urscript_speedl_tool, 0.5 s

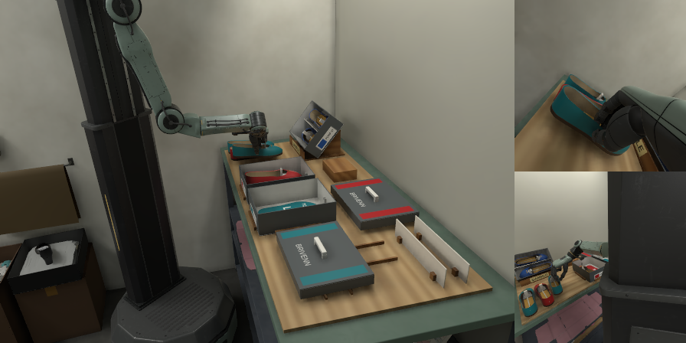R -51 682 1739, -1 97 26, 6 -26 96, 0, tips 20 46 148, 31 65 150, 9 64 150, -13 50 69. Base. Camera 767, -3 41 91, 100 7 0

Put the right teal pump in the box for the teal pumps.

speedl(in_tool([0.001, 0.003, -0.014, -0.03, -0.04, -0.01]), a=5)
rq_move(255)
set_thumb([0.000, 0.000, 0.000])
set_index([0.000, 0.000, 0.000])
set_middle([0.000, 0.000, 0.000])
set_ring([0.000, 0.002, -0.002])
set_base([0.000, 0.000, 0.000])
